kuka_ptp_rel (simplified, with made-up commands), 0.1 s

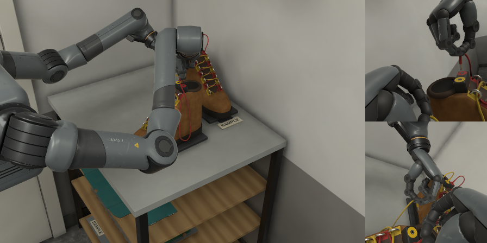R joints 57 24 -30 88 57 -79 2, 659 11 261, 1 9 -100, 64 76 7, 0, tips 17 38 108, 24 49 109, 6 45 63, -14 43 56. L joints 54 24 -5 58 83 -81 -36, 705 114 207, -13 -51 -85, -56 75 -36, 0, tips 17 -39 107, 24 -49 109, 6 -45 63, -14 -43 56. Torso joints 663. Base. Camera -100 -944 951, 51 64 -58, 78 -62 0

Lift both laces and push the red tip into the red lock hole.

R: PTP_REL {A1 -0.12, A2 0.00, A3 -0.04, A4 -0.12, A5 -0.02, A6 0.16, A7 -0.15}
L: GRIP(0.2)
